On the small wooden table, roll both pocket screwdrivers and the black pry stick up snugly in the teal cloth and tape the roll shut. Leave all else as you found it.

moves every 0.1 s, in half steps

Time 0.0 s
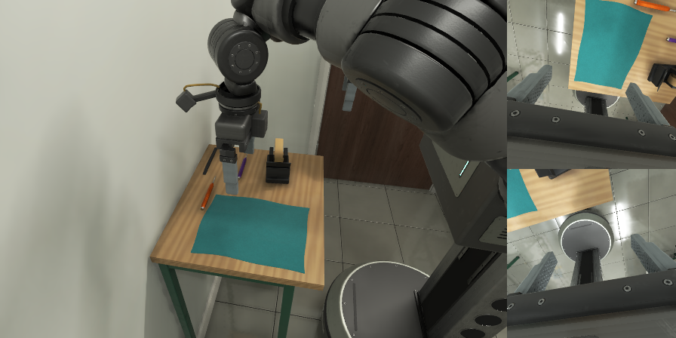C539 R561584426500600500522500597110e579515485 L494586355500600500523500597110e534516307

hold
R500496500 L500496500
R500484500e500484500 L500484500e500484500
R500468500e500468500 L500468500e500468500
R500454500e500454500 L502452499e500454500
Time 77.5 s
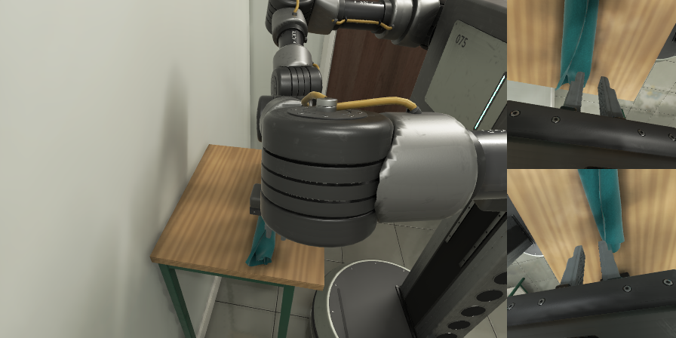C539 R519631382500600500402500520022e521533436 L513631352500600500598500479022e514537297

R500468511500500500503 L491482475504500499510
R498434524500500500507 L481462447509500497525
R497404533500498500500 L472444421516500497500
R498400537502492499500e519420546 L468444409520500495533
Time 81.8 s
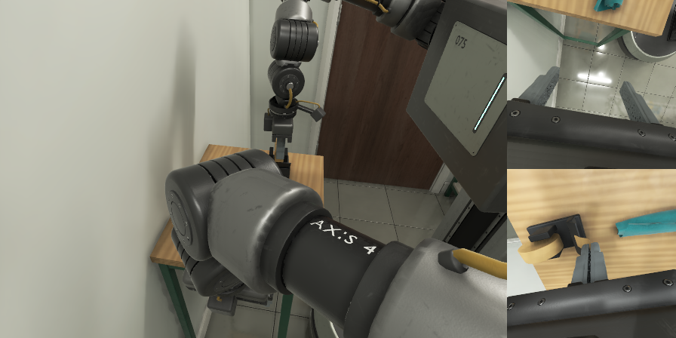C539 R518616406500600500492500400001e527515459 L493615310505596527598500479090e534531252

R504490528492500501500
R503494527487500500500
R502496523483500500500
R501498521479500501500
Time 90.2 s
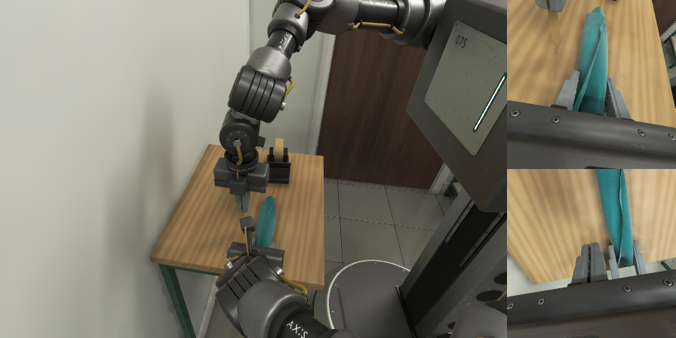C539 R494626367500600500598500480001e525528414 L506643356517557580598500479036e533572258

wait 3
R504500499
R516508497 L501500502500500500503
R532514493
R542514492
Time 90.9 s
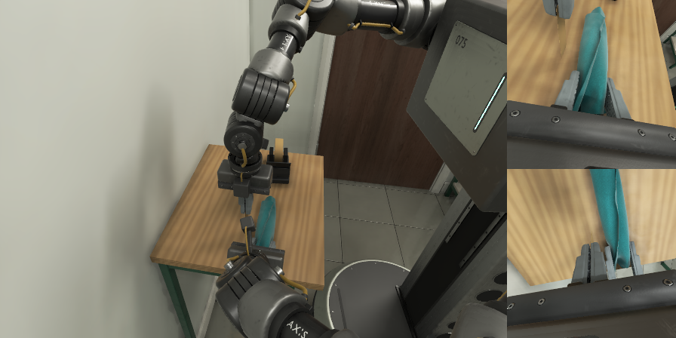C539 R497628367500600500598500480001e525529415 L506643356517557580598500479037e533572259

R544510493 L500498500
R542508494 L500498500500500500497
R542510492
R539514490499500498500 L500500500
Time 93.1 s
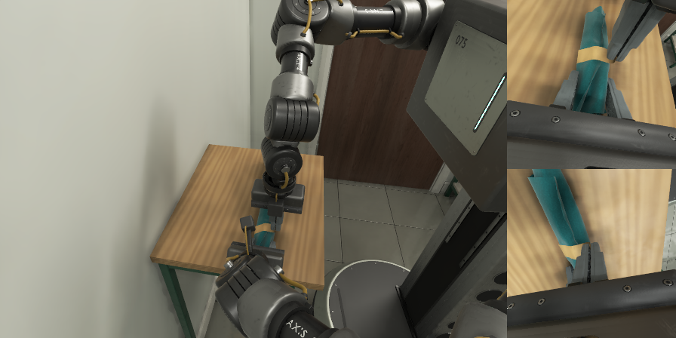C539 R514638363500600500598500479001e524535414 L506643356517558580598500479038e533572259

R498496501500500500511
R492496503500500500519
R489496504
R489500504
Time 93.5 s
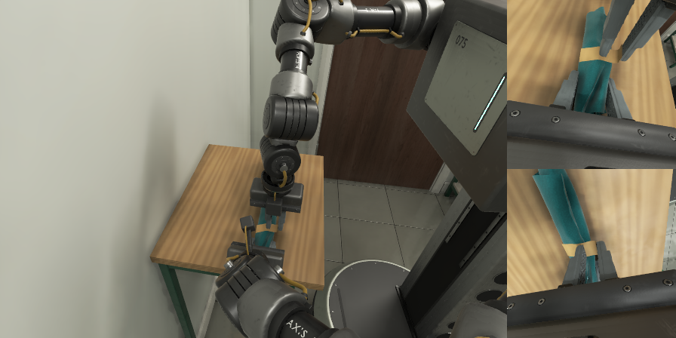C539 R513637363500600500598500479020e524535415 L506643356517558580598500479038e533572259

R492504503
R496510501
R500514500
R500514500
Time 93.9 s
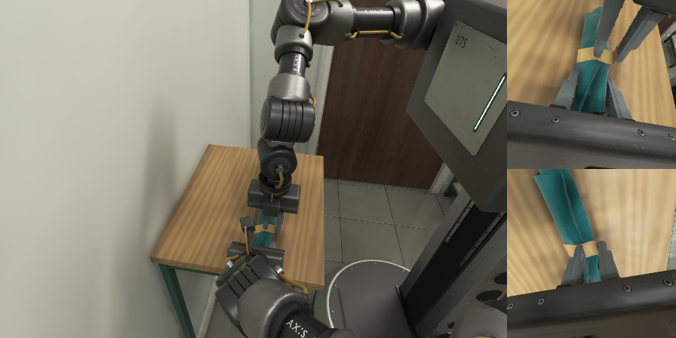C539 R512639364500600500598500479020e524536415 L506643356517558580598500479038e533572259

hold
R500502500
hold
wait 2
R500504500
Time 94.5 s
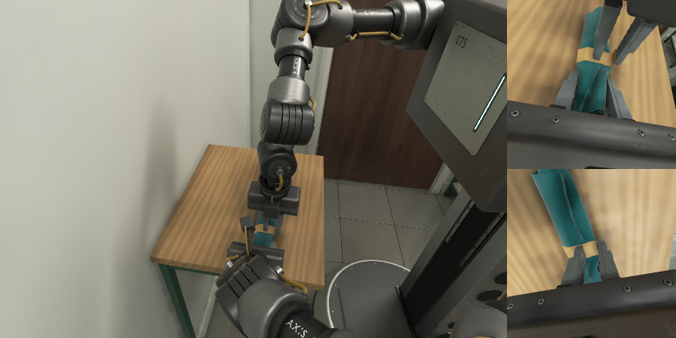C539 R512640364500600500598500479020e524537414 L506643356517558580598500479038e533572259

R500506500
R500506500
hold
hold
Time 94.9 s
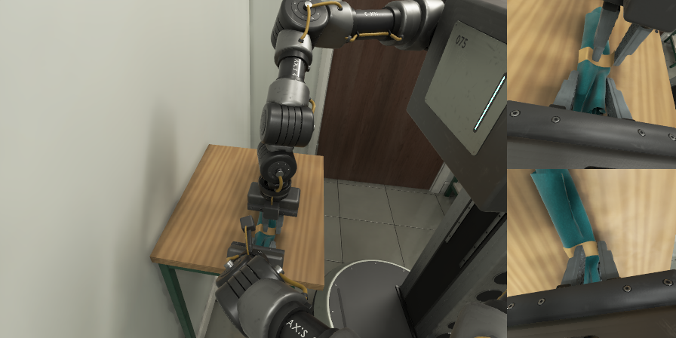C539 R512641364500600500598500479020e524538414 L506643356517558580598500479038e533572259

hold
hold
hold
hold
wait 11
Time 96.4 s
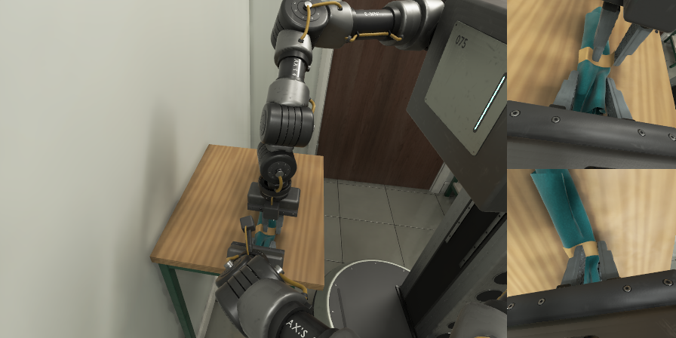C539 R512641364500600500598500479020e524538414 L506643356517558580598500479038e533572259

hold
hold
hold
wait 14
R506502500500500500512
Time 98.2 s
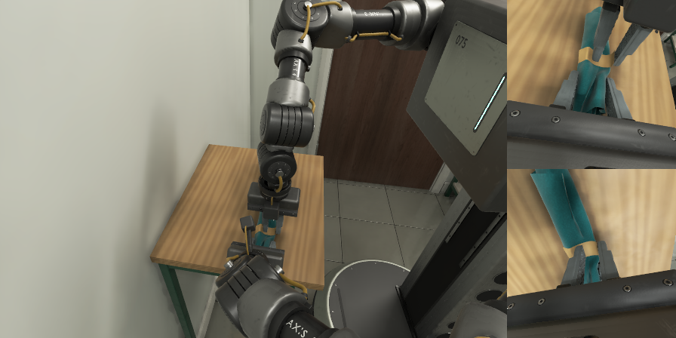C539 R512641364500600500598500479020e524538414 L506643356517558580598500479038e533572259

R512502498500500500524
R516502497
R516500497500500500527
R516502497
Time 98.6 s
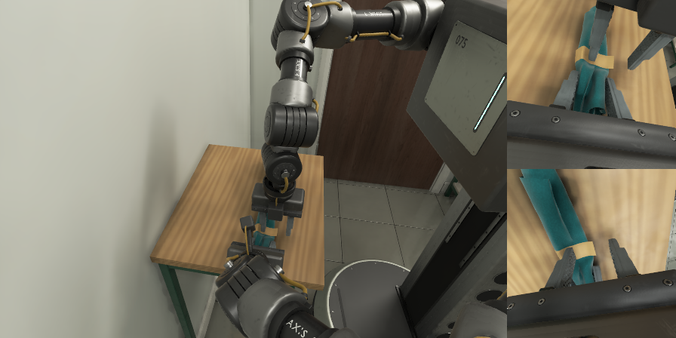C539 R514641363500600500598500479056e524538414 L506643356517558580598500479038e533572259

R514502497
hold
hold
hold
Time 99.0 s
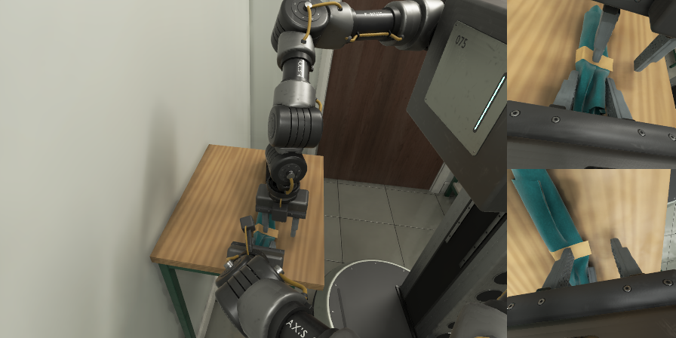C539 R516641363500600500598500479055e524538414 L506643356517558580598500479038e533572259

hold
R508500499
R518500498
R524500496
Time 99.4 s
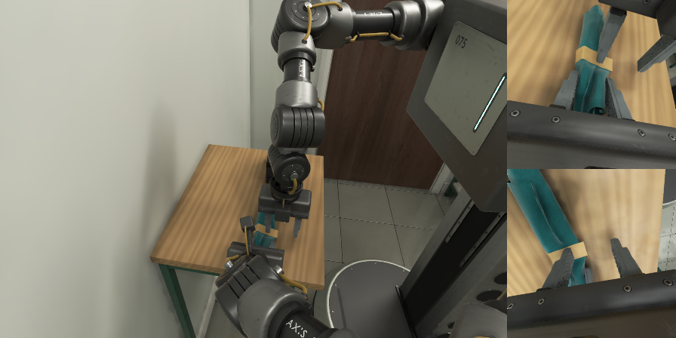C539 R518641362500600500598500479055e524538414 L506643356517558580598500479038e533572259

R524502496
R521506495
R520504495
R510484499
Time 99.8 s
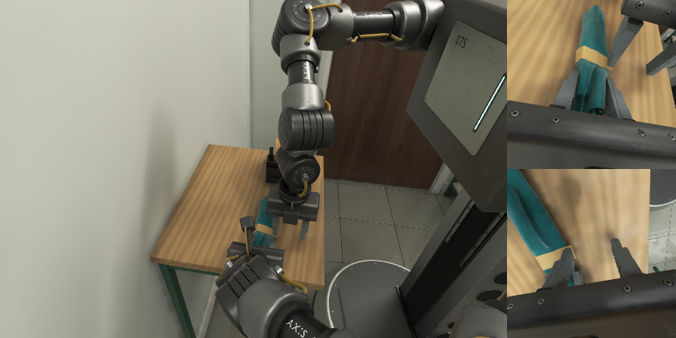C539 R522642361500600500598500479055e524539413 L506643356517558580598500479038e533572259

R496460501
R465460508 L503498501
R441476512
R429492516 L500500500
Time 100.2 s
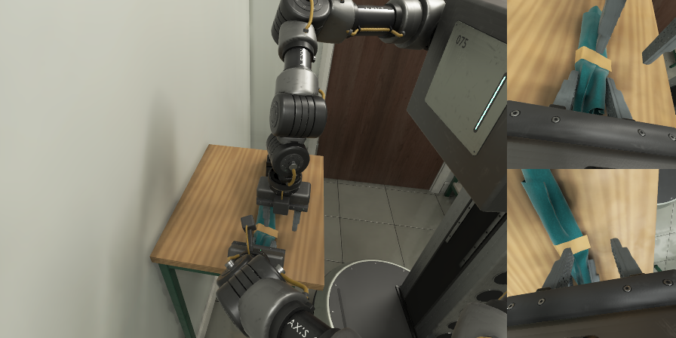C539 R517636363500600500598500479055e524534415 L506643356517558580598500479038e533572258

R437496514
R461498510
hold
R498498501
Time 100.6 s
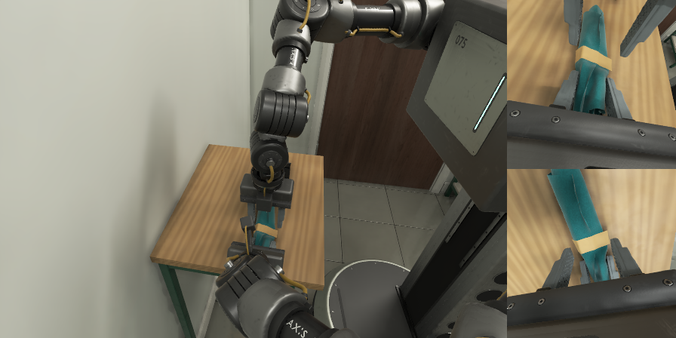C539 R508635365501600500598499479055e524534415 L506643356517558580598500479038e533572258

hold
hold
R494514500
R487528500
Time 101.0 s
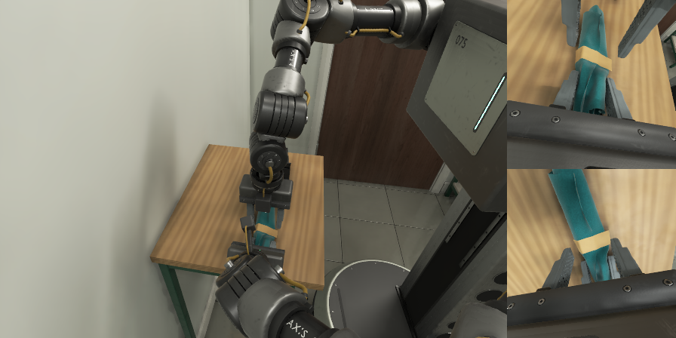C539 R507637365500600500598500479055e524535415 L506643356517558580598500479038e533572259

R490534501e499534496
R494530502e498534501
R498528501
R500526500500500500497
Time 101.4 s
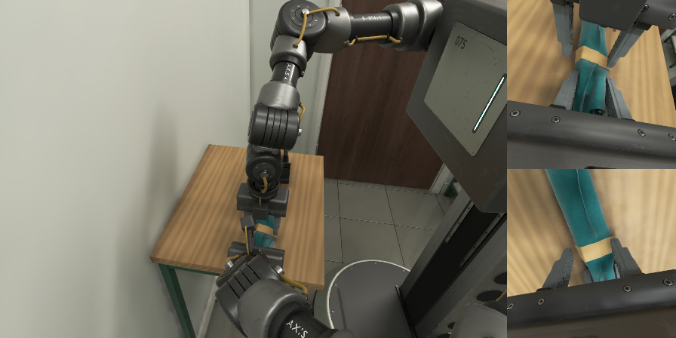C539 R506643365501600500598499479055e524541415 L506643356517558580598500479038e533572258

R504516499501500502496
R508506497
R508500497
R508498499500500500497
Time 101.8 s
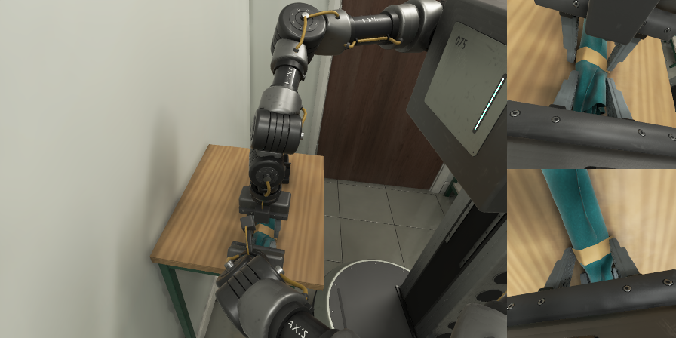C539 R507644364500600500598500479048e524543414 L506643356517558580598500479038e533572258

hold
R502500499500500500497
R500500500
R500500500499500498497
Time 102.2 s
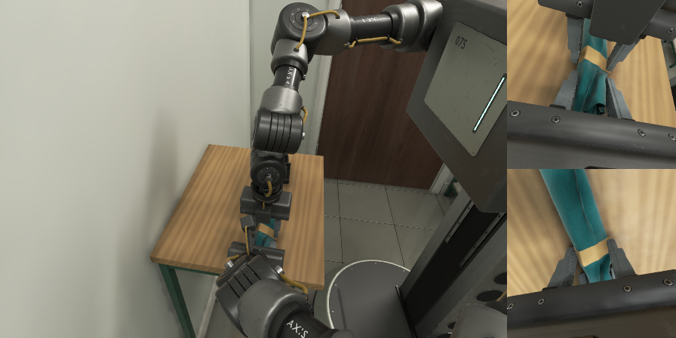C539 R507644364500600500598500479042e524542414 L506643356517558580598500479038e533572258

hold
R500500500500500500497
hold
R500500500500500500497
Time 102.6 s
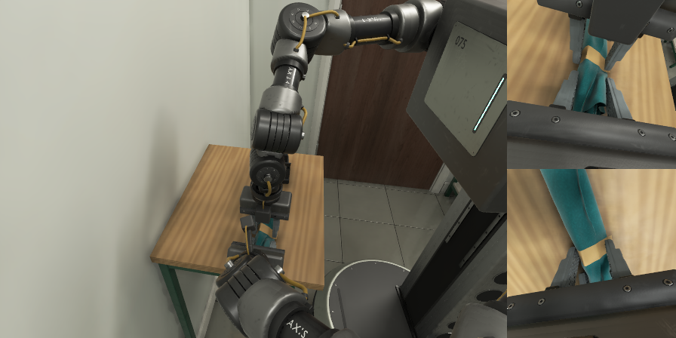C539 R507644364500600500598500479037e524543414 L506643356517558580598500479038e533572258

hold
R501500502500500500497
hold
R500500500500500500497
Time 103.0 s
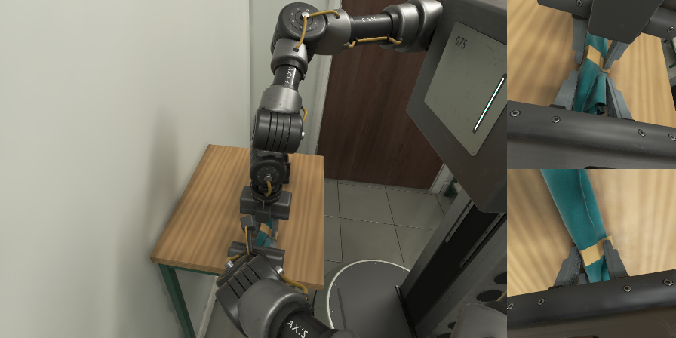C539 R507644364500600500598500479031e524542414 L506643356517558580598500479038e533572258

R500500500
R500500500500500500497
hold
hold
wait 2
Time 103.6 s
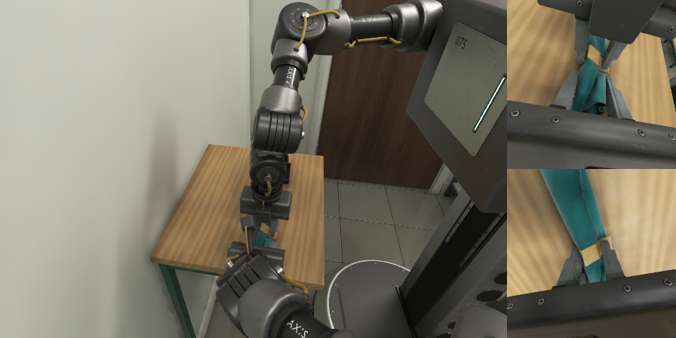C539 R507644364500600500598500479028e524542414 L506643356517558580598500479038e533572258

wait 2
R498498501500500500510 L500500500500500500518
R498494501500500500520 L499496498500500500531
R498480501 L499480490
R501464502500500500523 L494460477500500500535
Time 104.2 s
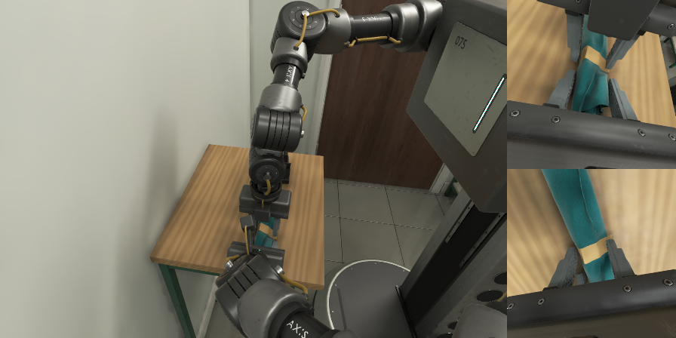C539 R507643364501600500598499479048e524541414 L506642355517558580598500479055e533571258

R501450504 L490446455
R503442508500500500513 L488444436500500500510e519454457
R503436516 L487450434e521454459
R505434521500500500507 L489458445e517464469
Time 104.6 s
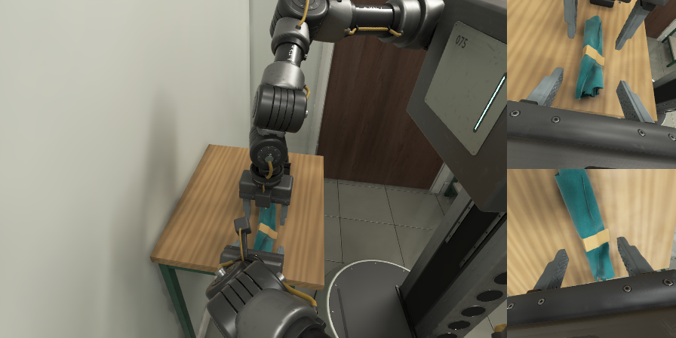C539 R507632366500600500598500479073e523533418 L503631344517558580598500480079e537563250

R504442524 L492476467e512478481
R504454518
R502474512
R501488504
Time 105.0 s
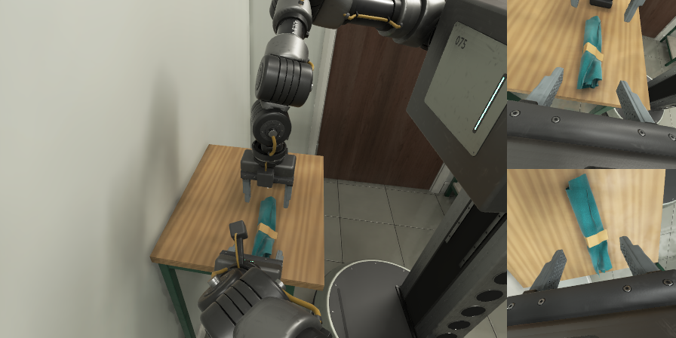C539 R508622370500600500598500479080e523526423 L503628340517558580598500479079e538560248

hold
hold
hold
R506472511500500500509 L498482482496500501507
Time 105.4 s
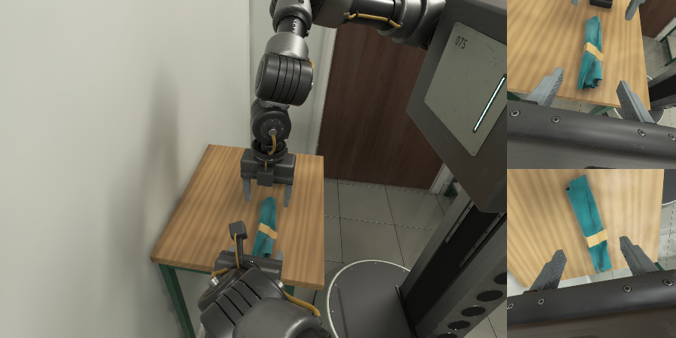C539 R508622370500600500598500479080e523525423 L502628340517558580598500479079e538560248

R512440521500500500521 L495464462491500503515
R517412530 L491448444484500503500
R521408531500500500514 L491442439480500505524
R518416528 L490438436480500505500
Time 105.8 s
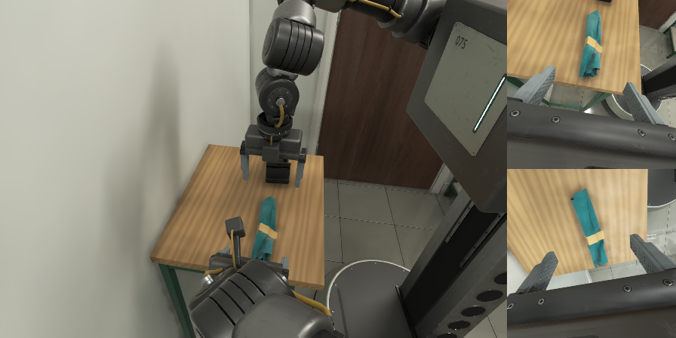C539 R511607374500600500598500479108e525515430 L501619330515565574598500480103e540551243

R512434523 L489442434480500505505
R507462513 L491452444484500502500
R504486505 L493462456487500500500
L496478476
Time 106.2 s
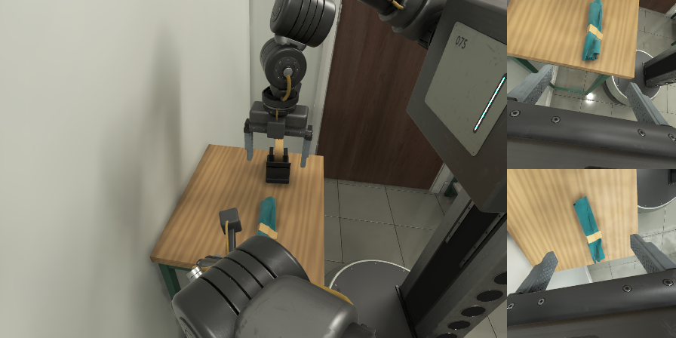C539 R513598377500600500598500479108e527509434 L499610320513573567598500480108e543542240

L499490490496502501500
L500500500
L501500502
hold
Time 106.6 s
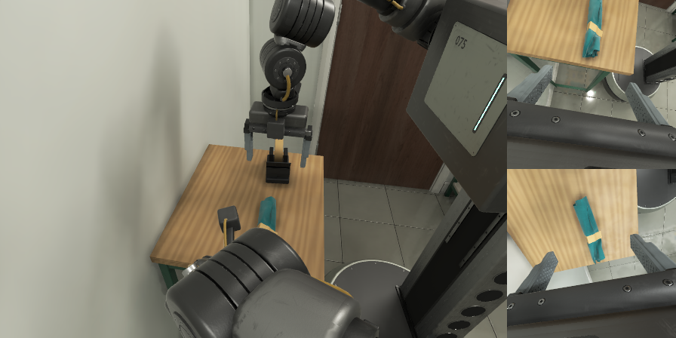C539 R513598377500600500598500479108e527509434 L499608318514574565598500479108e543540240

hold
hold
hold
hold
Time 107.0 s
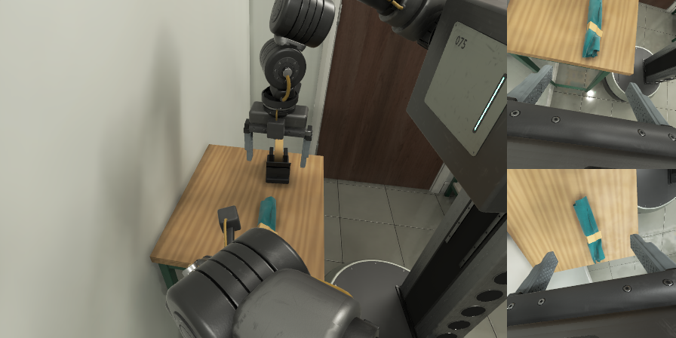C539 R513598377500600500598500479108e527509434 L499608318514574565598500479108e543540240

hold
hold
hold
hold
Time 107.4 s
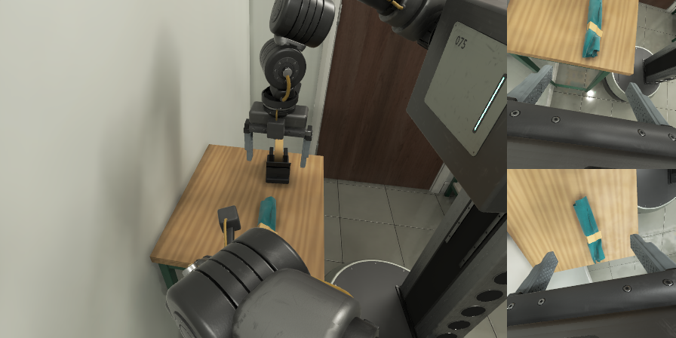C539 R513598377500600500598500479108e527509434 L499608318514574565598500479108e543540240

done
